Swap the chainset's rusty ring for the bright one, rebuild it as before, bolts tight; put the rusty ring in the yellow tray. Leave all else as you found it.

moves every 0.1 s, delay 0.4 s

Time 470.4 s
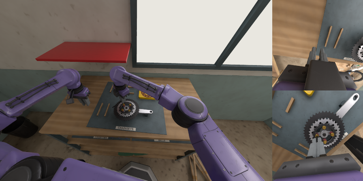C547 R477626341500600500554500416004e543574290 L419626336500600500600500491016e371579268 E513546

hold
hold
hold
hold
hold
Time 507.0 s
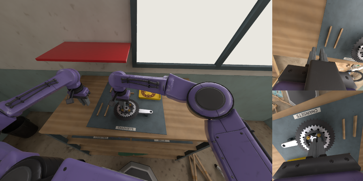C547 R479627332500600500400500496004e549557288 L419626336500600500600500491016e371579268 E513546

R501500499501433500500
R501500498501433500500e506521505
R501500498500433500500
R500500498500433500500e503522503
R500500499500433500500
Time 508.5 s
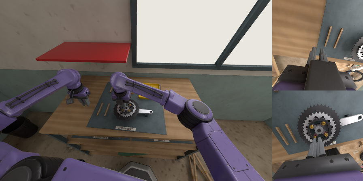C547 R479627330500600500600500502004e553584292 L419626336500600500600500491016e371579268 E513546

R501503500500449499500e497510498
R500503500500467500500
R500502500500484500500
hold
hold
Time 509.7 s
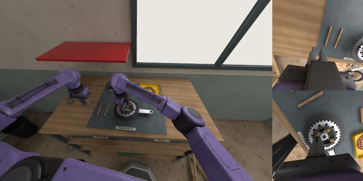C547 R479628330500600500533500594004e551592291 L419626336500600500600500491016e371579268 E513546

R500504500
R500504500
R500503499500504500500
R499503499500512500500
R498501498500532500500
R497500496500551501500e505485503
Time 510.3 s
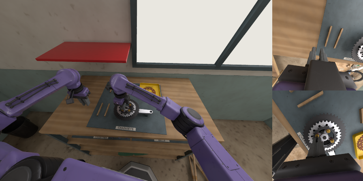C547 R479629330500600500533500594004e551592291 L419626336500600500600500491016e371579268 E513546

R496500496500564501500e504482503
R495500497500568501500e500482503
R494500498499569500500e498482501
R494500499500569500500e496481501
R493500500500569500500e496481501
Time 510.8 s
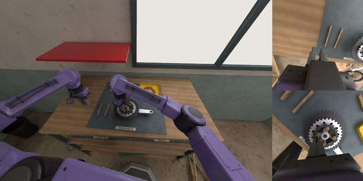C547 R478630329500600501570500571004e552588292 L419626336500600500600500491016e370579268 E513546

R494500501500569501500e496481500
R494500503500569501500e495481499
R495500504500569500500e493481498
R496500504500569500500e492480498
R497500505500569500500e493481497
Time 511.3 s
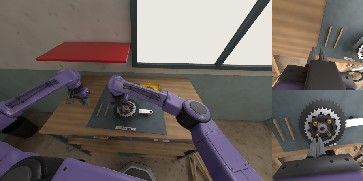C547 R476630328500600500596500473004e551579292 L419626336500600500600500491016e371579268 E513546

R498500506500569501500e495482497
R499500506500569500500e493483496
R500500506500569500500e494484496
R501500505500569500500e495483496
R503500505501570500500e495482496
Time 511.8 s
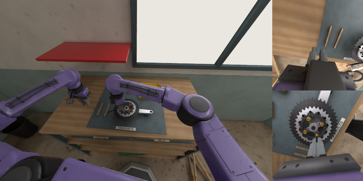C547 R474630330500600500523500403004e548571291 L419626336500600500600500491016e371579268 E513546

R504500504501570500500e496481495
R505500503500569500500e497483495
R505500502500569501500e497482495
R505500500500569500500e496481493
R505500499500569500500e495480492
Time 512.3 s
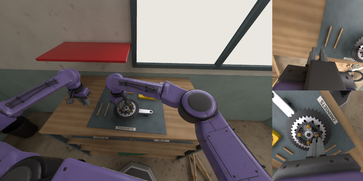C547 R475630333500600500425500434004e546563289 L419626336500600500600500491016e371579268 E513546

R505500498500569500500e494480491
R504500497500565500500e496483492
R503500498500546500500e498490496
hold
hold
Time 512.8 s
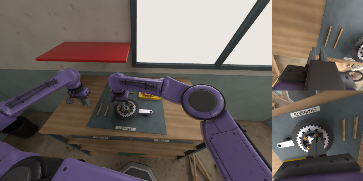C547 R477630333500600500406500534004e544554286 L419626336500600500600500491016e370579268 E513546

hold
hold
R500500499500512501500
R501500498500523501500e502498500
R501500498500531500500
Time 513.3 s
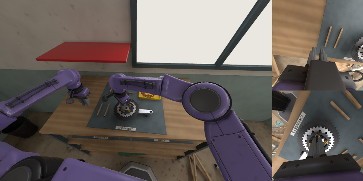C547 R478630333500600500434500575004e543552285 L419626336500600500600500491016e371579268 E513546

R501500497500533500500e500497499
R500500497500533500500e500496498
R500500497500531500500e502499500
R500500498500521501500
R500500499500511501500
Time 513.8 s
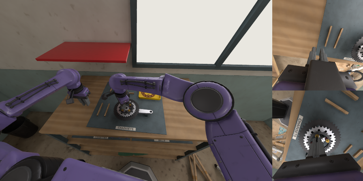C547 R479630332500600500457500590004e543550284 L419626336500600500600500491016e371579268 E513546

hold
hold
hold
R499500500500495500500
R499499501500491500500
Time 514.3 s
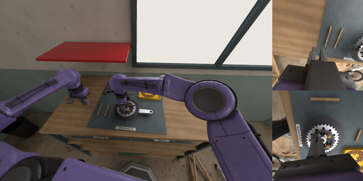C547 R479630331500600501490499600004e544550284 L419626336500600500600500491016e371579268 E513546

R499496501500491500500
R499492500
R499490500
R500491500500497500500
R500494501500480500500
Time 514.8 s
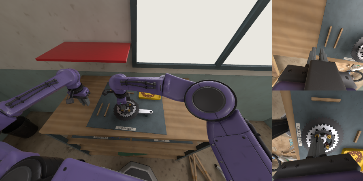C547 R479630331500600500483500599004e544550284 L419626336500600500600500491016e371579268 E513546

R498498501500461500500e506512507
R497500501500447500500
R496500501500443500500e507519509
R495500502500442500500e504520508
R495499502500442500500e502521508
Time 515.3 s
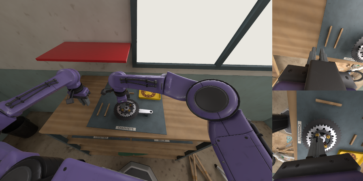C547 R478627332500600500461500592004e545551285 L419626336500600500600500491016e371579268 E513546

R496500502500442500500e501518506
R496500501501441500500e501518506
R496501501501441500500e501518505
R497501501501442500500e500517505
R498503501500448500500
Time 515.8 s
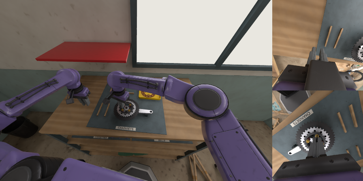C547 R476627332500600500404500527004e547559288 L419626336500600500600500491016e371579268 E513546

R498504501500457500500e500515503
R499504500500473499500
R499502500500487500500
hold
R500500499
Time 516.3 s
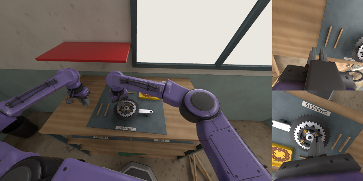C547 R475628333500600500415500447004e548566290 L419626336500600500600500491016e371579268 E513546

hold
hold
hold
R501501500
R501502500
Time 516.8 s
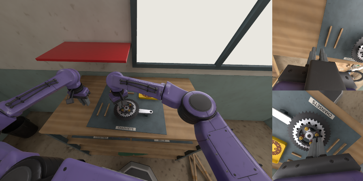C547 R475628333500600500422500437004e548568291 L419626336500600500600500491016e371579268 E513546

R501503500
R500504499
R500504499
R500504500
R500504500500504500500
R501503500500511500500
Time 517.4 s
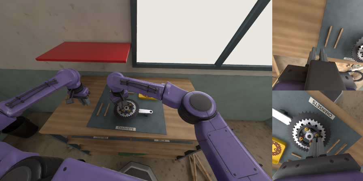C547 R475629333500600500422500438004e548568291 L419626336500600500600500491016e371579268 E513546

R502501500500523500500e501495499
R503501501500531500500
R502501500500525500500
hold
hold
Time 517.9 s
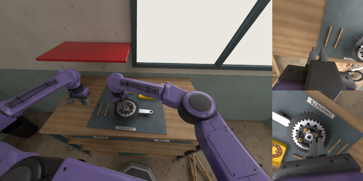C547 R475630333500600500417500444004e548568291 L419626336500600500600500491016e371579268 E513546

hold
hold
R502501500499514500500
R503501500499527500500e500495499
R504501500500536500500
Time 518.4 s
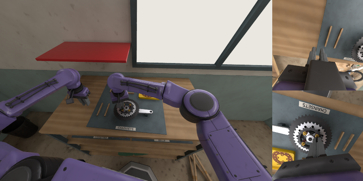C547 R476630333500600501405500468004e548566290 L419626336500600500600500491016e371579268 E513546

R504501499500539500500
R504501499500539500500e500490498
R504501499499537499500e498493498
R503501499499526499500
hold
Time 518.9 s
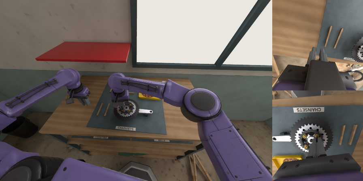C547 R476630333499600501400499499004e548564290 L419626336500600500600500491016e371579268 E513546

hold
hold
hold
R502501499500513500500
R503501498500527500500
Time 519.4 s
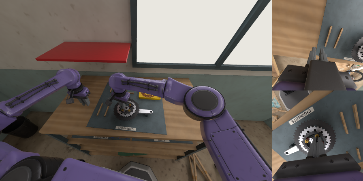C547 R478630333500600500408500540004e548560289 L419626336500600500600500491016e371579268 E513546

R503501498500536500500
R503501497500538500500e497488496
R503500497500539499500
R503500497499537500500
R502500498499526500500
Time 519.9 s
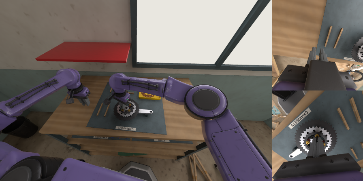C547 R478630333499600500418499557004e548559288 L419626336500600500600500491016e371579268 E513546

Re500498499
R501500499
hold
hold
R500500500500495499500
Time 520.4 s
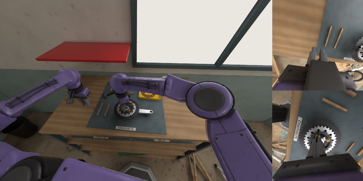C547 R479630332499600500458500591004e546553286 L419626336500600500600500491016e371579268 E513546

R500499500500491499500
R500496500500492500500
R501493500
R501491499
R500491500500496500500
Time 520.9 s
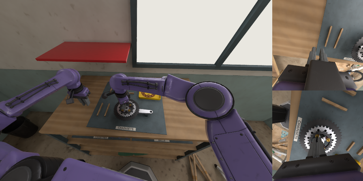C547 R479630332500600500454500589004e546554286 L419626336500600500600500491016e371579268 E513546

R498494500500479500500e502506503
R496497500500460500500e504513506
R496499500500447500500e504517507
R496499500500443500500e503518507
R495500500500442500500e501518506
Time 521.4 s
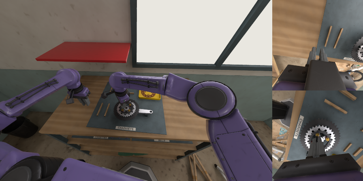C547 R479627332500600500444500583004e547553286 L419626336500600500600500491016e371579268 E513546

R494500500501442500500e501517505
R494500500501442500500e499518505
R495500500501442500500e499518505
R496501500500441499500e499518503
R496502499500442499500e497518503
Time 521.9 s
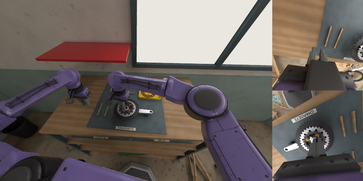C547 R476627332500600500401500512004e548561289 L419626336500600500600500491016e371579268 E513546

R497503499500448500500e499517503
R498504500500457500500
R499504501500472500500
hold
R500500500
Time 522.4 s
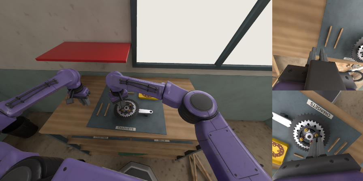C547 R474627332500600500428500430004e548569291 L419626336500600500600500491016e371579268 E513546

hold
hold
hold
hold
R500501500
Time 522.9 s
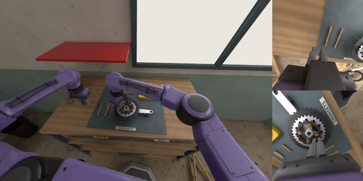C547 R474628332500600500447500415004e547571291 L419626336500600500600500491016e371579268 E513546

R500502500
R501503500
R501504499
R501504499
R500504500
R500503500500505500500
R501503500500511500500
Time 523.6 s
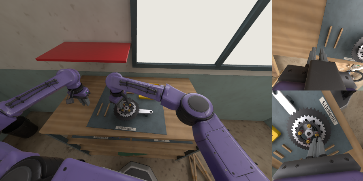C547 R474629332500600500447500415004e548571291 L419626336500600500600500491016e371579268 E513546

R501501501500522501500e501497500
R502501502500530501500
R502501501500525500500
hold
R500501500
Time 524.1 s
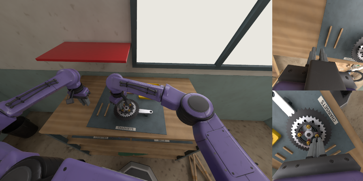C547 R474630332500600500437500422004e548571291 L419626336500600500600500491016e371579268 E513546

hold
hold
R501501500500514500500
R502501501500527500500e500497500
R503501501500537500500
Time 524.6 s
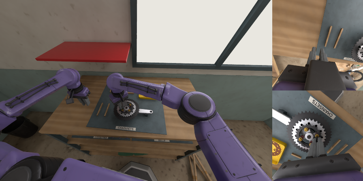C547 R475630333500600500422500438004e548569291 L419626336500600500600500491016e371579268 E513546

R503501501500539501500
R504501501500539501500
R503501500499537500500e499491498
R502501500499526500500
hold
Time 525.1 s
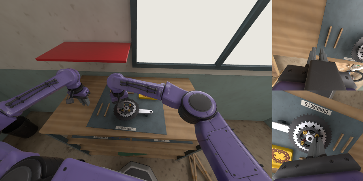C547 R476630333500600501404500472004e548567290 L419626336500600500600500491016e371579268 E513546

hold
hold
hold
R501501500500513500500
R503501499500527500500
